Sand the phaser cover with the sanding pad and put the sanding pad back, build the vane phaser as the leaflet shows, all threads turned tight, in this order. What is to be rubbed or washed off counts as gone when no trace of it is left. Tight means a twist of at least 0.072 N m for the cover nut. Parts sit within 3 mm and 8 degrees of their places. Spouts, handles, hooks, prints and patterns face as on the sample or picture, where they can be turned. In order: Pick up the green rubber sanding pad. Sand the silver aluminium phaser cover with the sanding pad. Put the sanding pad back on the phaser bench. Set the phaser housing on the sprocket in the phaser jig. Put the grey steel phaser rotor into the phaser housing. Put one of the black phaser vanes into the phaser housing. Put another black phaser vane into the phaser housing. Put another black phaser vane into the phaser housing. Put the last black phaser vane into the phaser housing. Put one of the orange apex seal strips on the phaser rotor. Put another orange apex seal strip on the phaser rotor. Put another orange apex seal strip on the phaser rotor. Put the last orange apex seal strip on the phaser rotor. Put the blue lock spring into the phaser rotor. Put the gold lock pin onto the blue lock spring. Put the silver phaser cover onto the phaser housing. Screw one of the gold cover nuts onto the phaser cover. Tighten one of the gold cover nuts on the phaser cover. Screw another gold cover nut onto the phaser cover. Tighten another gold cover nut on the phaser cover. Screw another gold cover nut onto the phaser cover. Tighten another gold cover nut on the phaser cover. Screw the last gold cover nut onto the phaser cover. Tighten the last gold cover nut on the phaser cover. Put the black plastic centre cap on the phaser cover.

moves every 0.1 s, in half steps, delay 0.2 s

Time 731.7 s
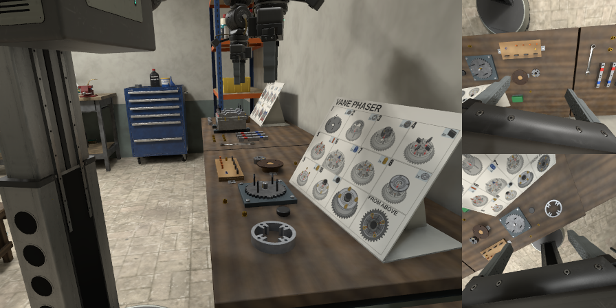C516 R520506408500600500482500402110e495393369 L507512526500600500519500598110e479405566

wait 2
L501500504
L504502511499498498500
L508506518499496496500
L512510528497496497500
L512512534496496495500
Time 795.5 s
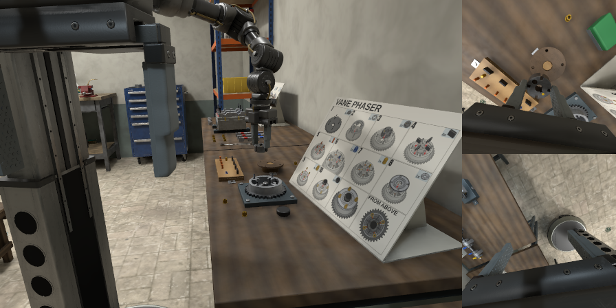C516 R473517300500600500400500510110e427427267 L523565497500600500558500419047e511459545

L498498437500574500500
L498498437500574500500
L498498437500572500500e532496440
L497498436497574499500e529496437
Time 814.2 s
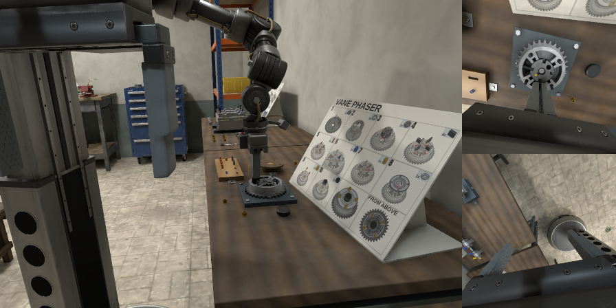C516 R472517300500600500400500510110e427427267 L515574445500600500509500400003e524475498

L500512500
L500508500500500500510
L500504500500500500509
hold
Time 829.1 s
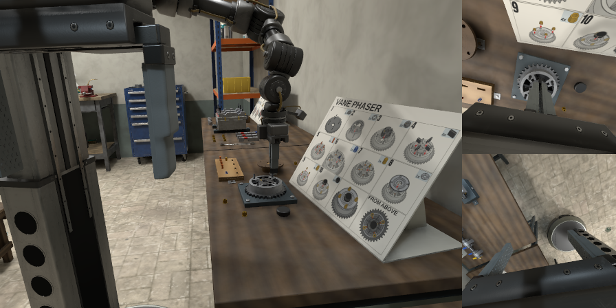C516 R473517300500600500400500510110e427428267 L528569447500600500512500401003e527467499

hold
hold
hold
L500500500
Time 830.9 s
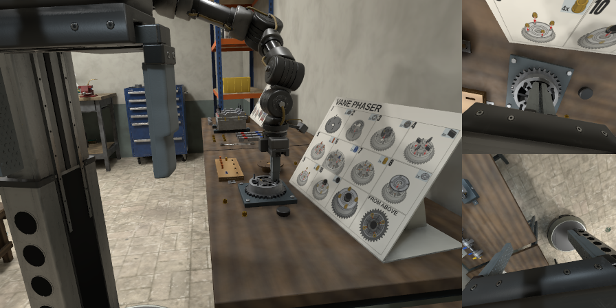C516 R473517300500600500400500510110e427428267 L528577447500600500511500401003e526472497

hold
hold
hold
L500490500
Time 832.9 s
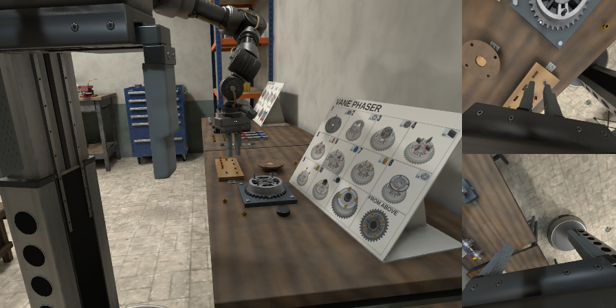C516 R473517300500600500400500510110e427427267 L498568485501600500411501454018e515465535

L476536529500530500500
L488536515
L496528506500506500500
L501514502
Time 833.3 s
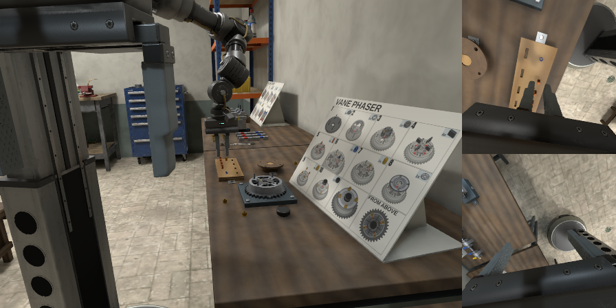C516 R472517300500600500400500510110e427427267 L489573496500600500401500486018e505470547

L500506500
hold
hold
hold
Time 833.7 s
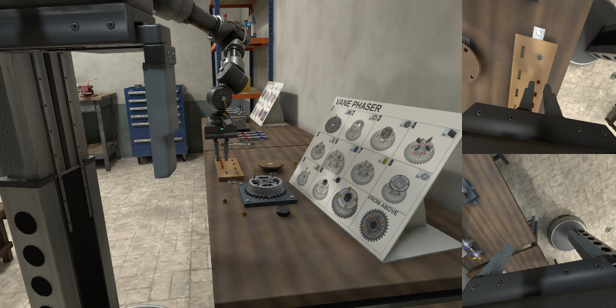C516 R473517300500600500400500510110e427427267 L489577497500600500401500489018e503472548

L503508501
L503518501
L503524501
L500522500
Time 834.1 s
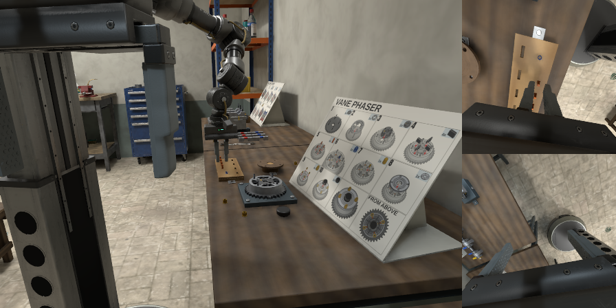C516 R473517300500600500400500510110e427427267 L489578497500600500401500489018e503472548

L500514500
hold
hold
L500500500500500500481
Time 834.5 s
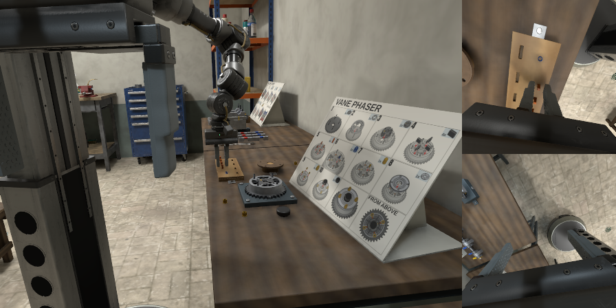C516 R473517300500600500400500510110e427427267 L489582497500600500401500489018e502475547

hold
hold
hold
hold
hold
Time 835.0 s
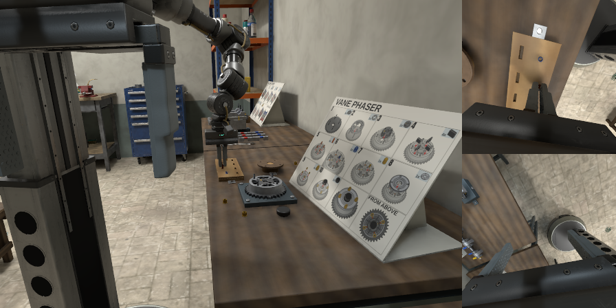C516 R473517300500600500400500510110e427427267 L489582497500600500401500489005e502475547

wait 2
L500490500
L499476498
L505456490500496500500
L514442478501490502500
L529442454501478502500
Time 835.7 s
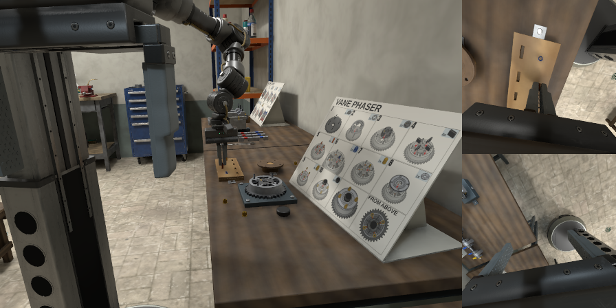C516 R473517300500600500400500510110e427427267 L489579497500600500401500489004e503473548

L540452431500468500500
L548468418502462499500e569484411
L552482417502460499500
L550492417500460500500
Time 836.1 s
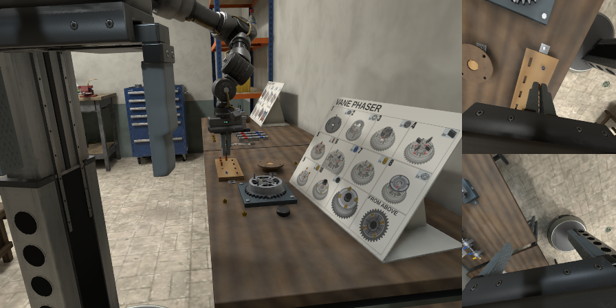C516 R472517300500600500400500510110e427427267 L494569488500600500403500475004e511469541

L550496417500460500500
L548500418500460500500
L550500417500458500500
L547500421499460498500
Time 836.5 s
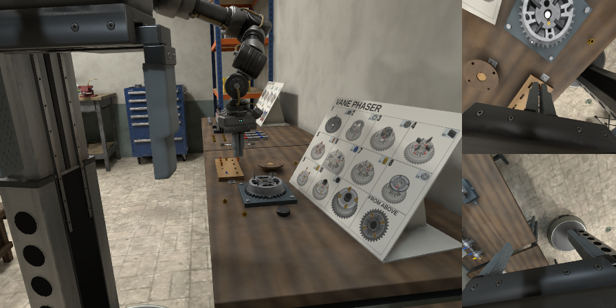C516 R473517300500600500400500510110e427427267 L504566471500600500414500450004e521467523

L544502426499464498500
L534514444500474500500
L524524464500482500500
L511530483
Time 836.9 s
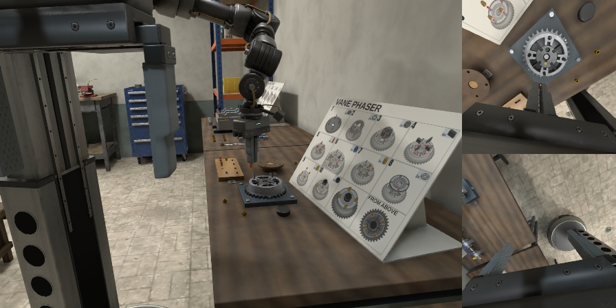C516 R473517300500600500400500510110e427427267 L514566455500600500431500427004e525469507

L502526495
L500516500
hold
hold
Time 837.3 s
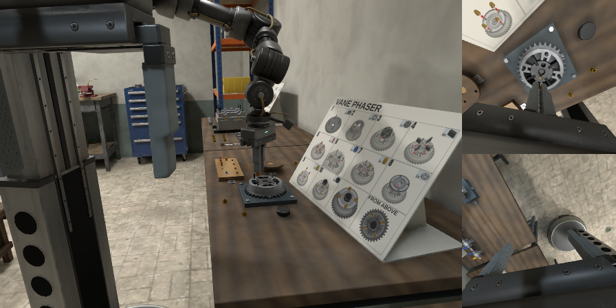C516 R473517300500600500400500510110e427427267 L517571450500600501437500422004e525472502

hold
L498500501
L496502501
L496504501
L498508501
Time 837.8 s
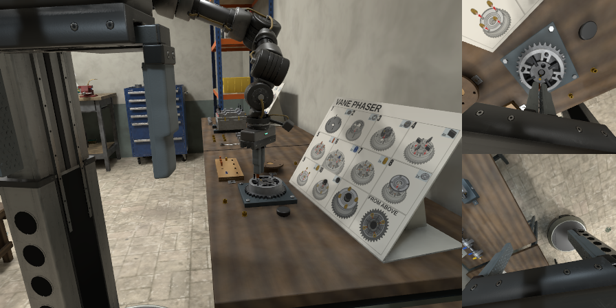C516 R473517300500600500400500510110e427427267 L517572450500600500437500422004e525473502

L500510500
L500510500
L500512500498500501500
L500514500
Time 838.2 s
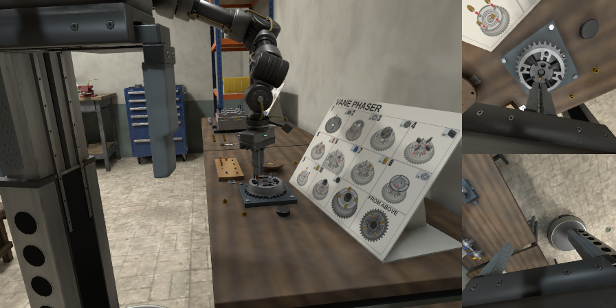C516 R472517300500600500400500510110e427427267 L517573450500600501437500422004e524474502

L500512500
L498512501
L498510501500500500510
hold
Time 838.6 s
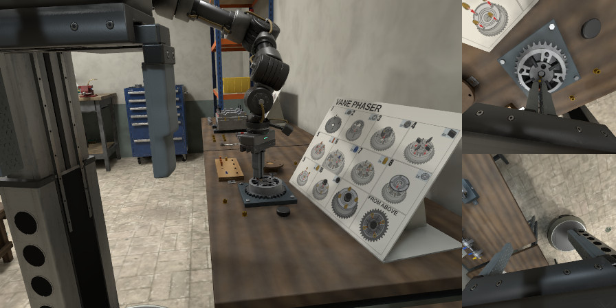C516 R472517300500600500400500510110e427427267 L517575450500600500437500422004e524475502

L500502500
L503498501
hold
hold
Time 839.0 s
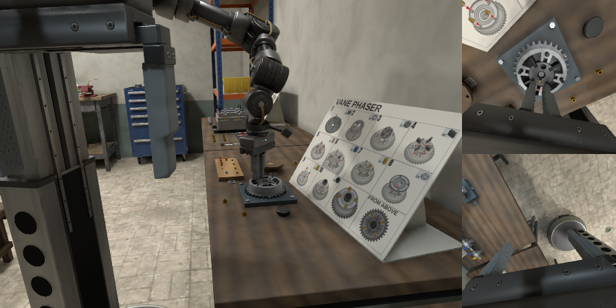C516 R473517300500600500400500510110e427427267 L517577450499600500437500422014e524476502

hold
L500494500
L500488500
L500486500499500498500
L498488501
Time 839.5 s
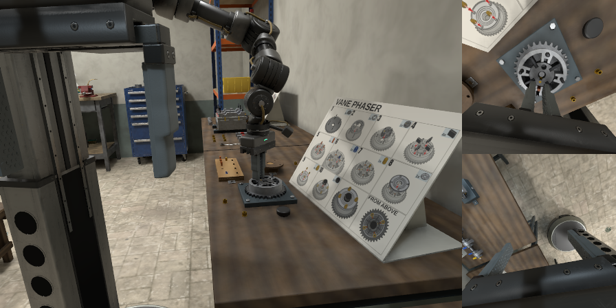C516 R473517300500600500400500510110e427427267 L517576450500600500437500422014e524475502

hold
hold
L500500500
L500500500500500500486
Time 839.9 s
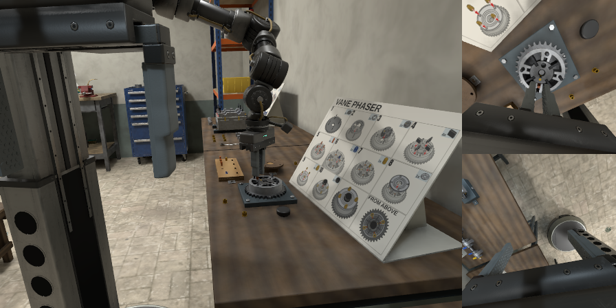C516 R472517300500600500400500510110e427427267 L517574450500600500437500422014e524474503

hold
hold
hold
L500502500
L500506500
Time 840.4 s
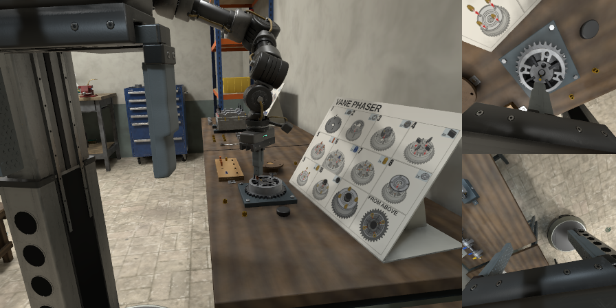C516 R473517300500600500400500510110e427427267 L517574450500600500437500422000e524474503

L500512500
L500516500
L500516500
L498516501
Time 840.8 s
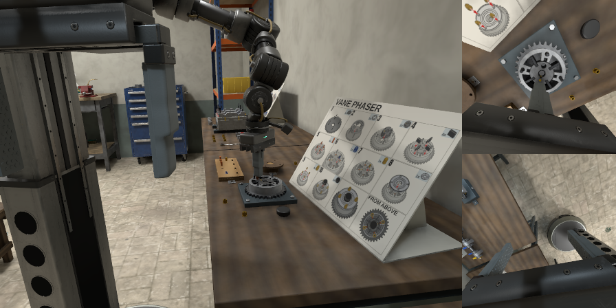C516 R473517300500600500400500510110e427427267 L517575450500600500437500422000e524475503

L498514501
hold
hold
L500496500
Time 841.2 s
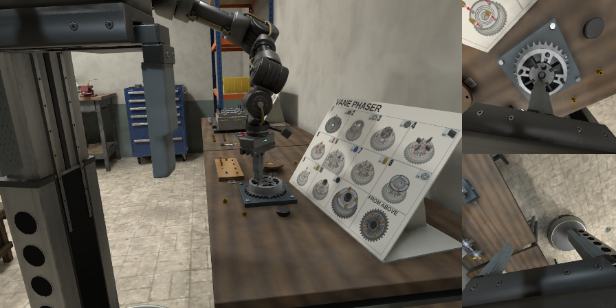C516 R472517300500600500400500510110e427427267 L517577450500600500437500422000e523476503

L501484502
L499466504
L494456508500504500519
L486462526500510500500
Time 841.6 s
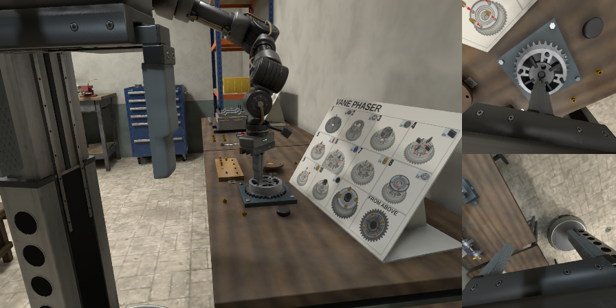C516 R473517300500600500400500510110e427427267 L517576450500600500437500422000e524476503

L474474549500520500500
L462488574501528502500
L455496590501534502500
L451500597500538500500
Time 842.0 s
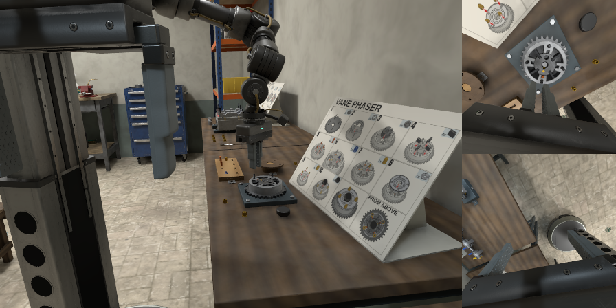C516 R472517300500600500400500510110e427427267 L514569455501600499432500427019e524471509

L447502598500540500500
L447500598500540500500e458488593
L449500598500538500500
L449500598500538500500
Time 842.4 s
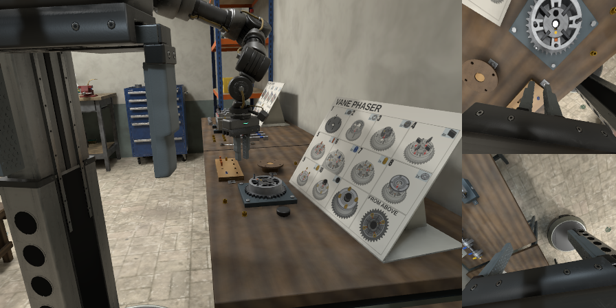C516 R473517300500600500400500510110e427427267 L505568474500600499415500447019e518470527

L448502596501538502500
L455506590500534500500
L459512577500530500500
L471526557502524499500
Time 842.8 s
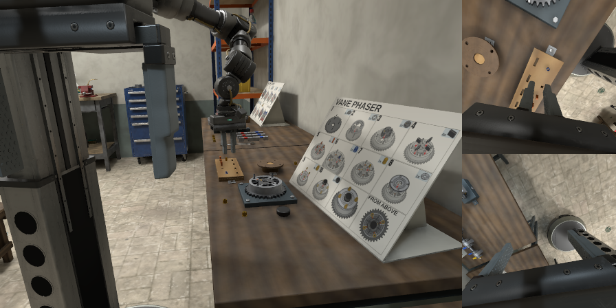C516 R473517300500600500400500510110e427427267 L494568494500600500404500471019e507467546

L483536536500516500500
L493536517
L498526507500502500500
L500514500
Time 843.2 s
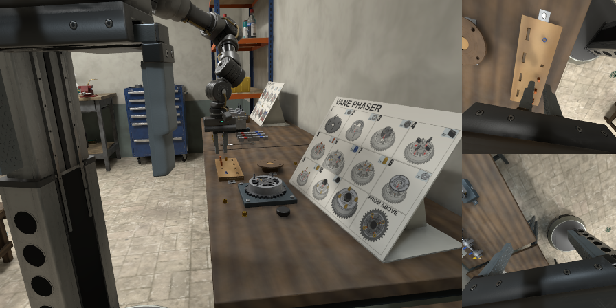C516 R472517300500600500400500510110e427427267 L488573506500600500401500488019e495467558

hold
hold
hold
L502510499
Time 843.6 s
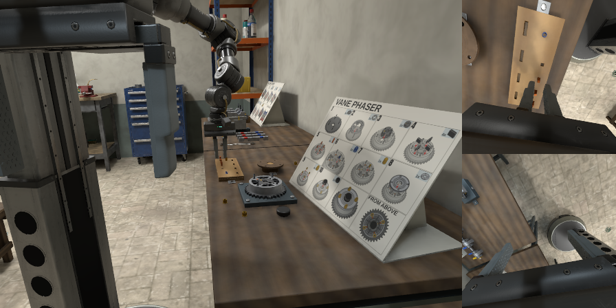C516 R473517300500600500400500510110e427427267 L487577507500600500401500489019e494469558

L504520499
L502524499
L500522500
hold
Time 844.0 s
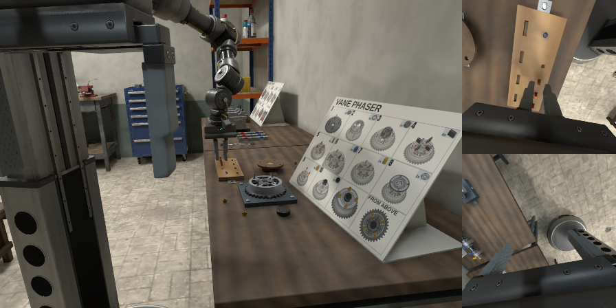C516 R473517300500600500400500510110e427427267 L488579507500600500401500489019e494470557

L500506500
hold
L500500500500500500481
hold
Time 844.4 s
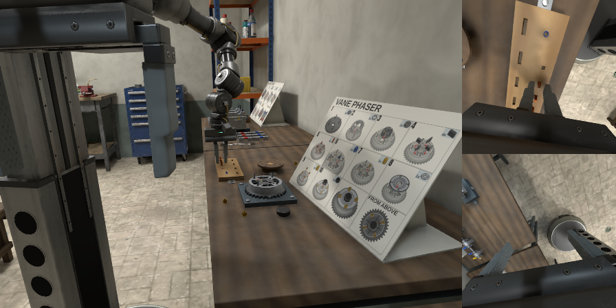C516 R473517300500600500400500510110e427427267 L488582507500600500401500489019e494472556

hold
hold
hold
hold
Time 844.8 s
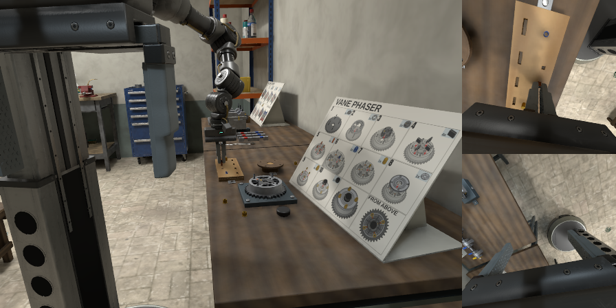C516 R473517300500600500400500510110e427427267 L488582507500600500401500489004e494472556

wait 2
L500490500e506490500
L499476498
L507456489500496500500
L513442476501492502500
L532440451501482502500
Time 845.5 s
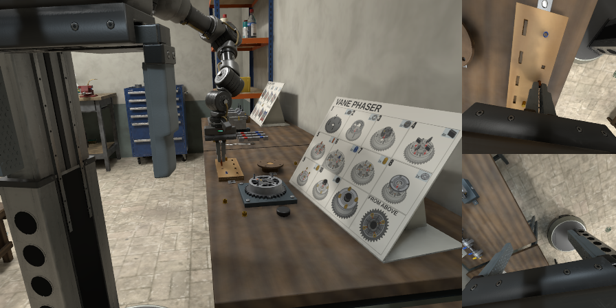C516 R473517300500600500400500510110e427427267 L488580507501600500401500489004e495470557

L546450425500474500500
L555468407500468500500
L561482399502466499500e585500395
L561494399503464501500e576502389
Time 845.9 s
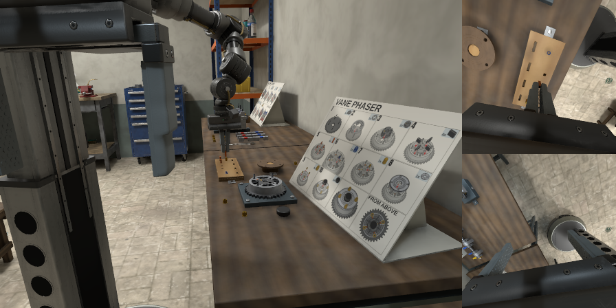C516 R472517300500600500400500510110e427427267 L493568498500600499403500478004e503466551

L560498397500464500500e561504393
L560500397500464500500
L559500400500464500500
L561500399500464500500
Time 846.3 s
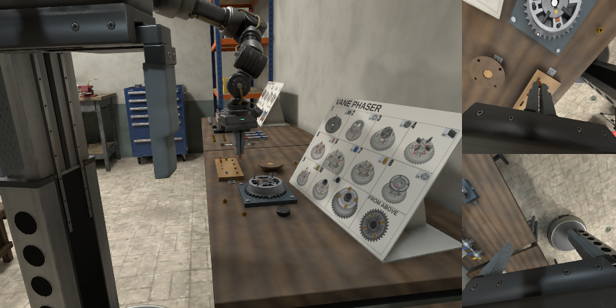C516 R473517300500600500400500510110e427427267 L506566477500600500411500455004e518466529

L561500401499464498500
L557500407499466498500
L549502420499472498500
L536512439499480498500
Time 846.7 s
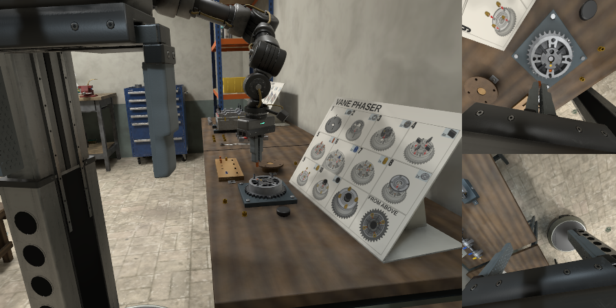C516 R473517300500600500400500510110e427427267 L518566456499600500425500433004e525468509

L524524460500486500500
L511528482
L504526494
L501516502
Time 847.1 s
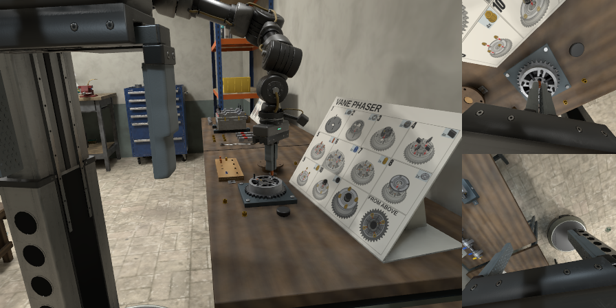C516 R473517300500600500400500510110e427427267 L526569443500600501437500423004e526470496

hold
L498500501
hold
hold
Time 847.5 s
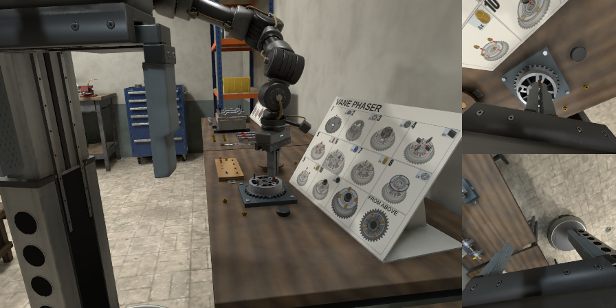C516 R473517300500600500400500510110e427427267 L526572442500600500437500422004e526473495

hold
L498502501
L498504501
L498508501499498498500
L500510500
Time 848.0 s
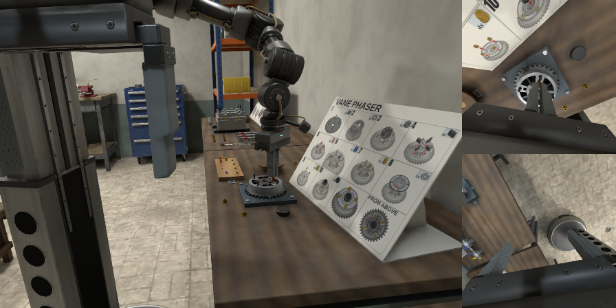C516 R473517300500600500400500510110e427427267 L526572442500600500437500422004e526473495

L500512500
L500512500
L498512501
L498512501
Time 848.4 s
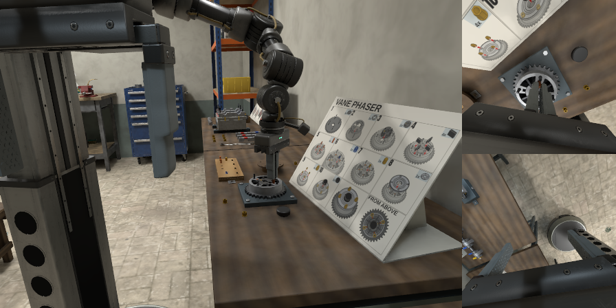C516 R472517300500600500400500510110e427427267 L526574442501600500438500421004e525474495

L498512501
L500510500499500503510
hold
L501500502
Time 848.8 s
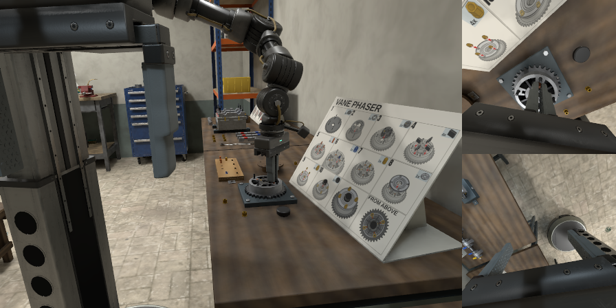C516 R472517300500600500400500510110e427427267 L526576442501600500438501421004e525475495

hold
hold
hold
L500494500
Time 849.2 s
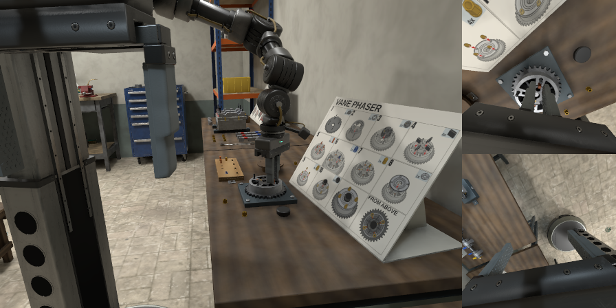C516 R473517300500600500400500510110e427427267 L526576443500600500438499421014e525475495

L500490500502500499500
L500486500
L500488500
L500492500
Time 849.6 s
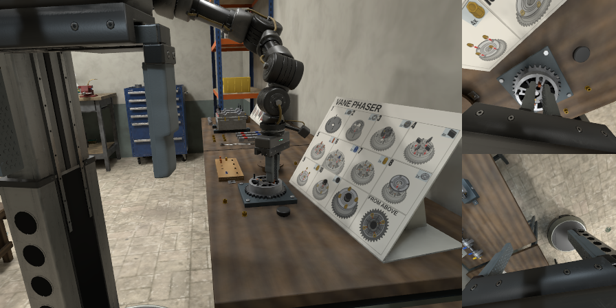C516 R473517300500600500400500510110e427427267 L526575443500600500438500421014e525475495

hold
hold
L500500500500500500486
hold
hold
